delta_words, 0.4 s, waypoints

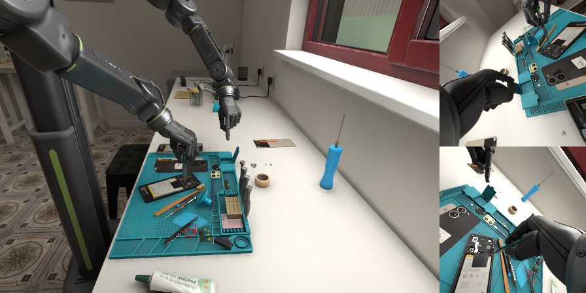R -87 330 571, 0 100 0, 100 0 7, 3, tips 12 31 104, 20 45 106, 5 47 105, -8 35 52, -18 34 47. L 26 338 781, -6 100 -1, -38 -1 92, 0, tips 28 -65 79, 24 -89 104, 5 -33 54, -8 -32 49, -18 -31 46. Base. Camera 1180, 1 45 89, 100 -2 0

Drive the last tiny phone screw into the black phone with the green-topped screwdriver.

R left 1 up 7 near 1 ccw 12 close 3t500503499i500498499m500499500r500500500l500500500 L right 0 tipaway 0t500500500i500497498m500500500r500500500l500500500 B500500500
